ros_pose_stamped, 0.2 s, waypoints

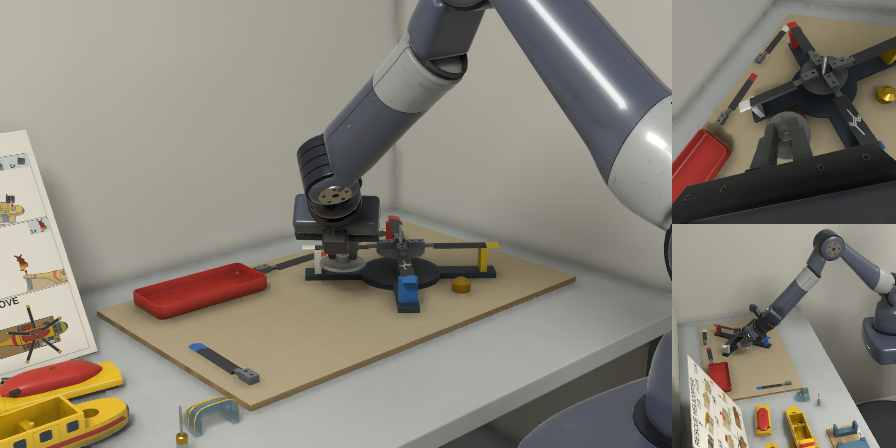R 684 -7 77, 54 -45 -71, -64 -77 0, 18. Base. Camera -385 719 533, 79 -53 -31, -56 -83 -1
pose: {position: {x: 0.6837, y: -0.0074, z: 0.0773}, orientation: {x: 0.868, y: -0.317, z: 0.359, w: 0.130}}
gripper: {position: 0.0184}
base: {forward: 0.0000, left: 0.0000, turn_left: 0.000}

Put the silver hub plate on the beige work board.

pose: {position: {x: 0.6827, y: 0.0008, z: 0.0421}, orientation: {x: 0.868, y: -0.317, z: 0.359, w: 0.128}}
gripper: {position: 0.0004}
base: {forward: -0.0002, left: -0.0001, turn_left: 0.000}
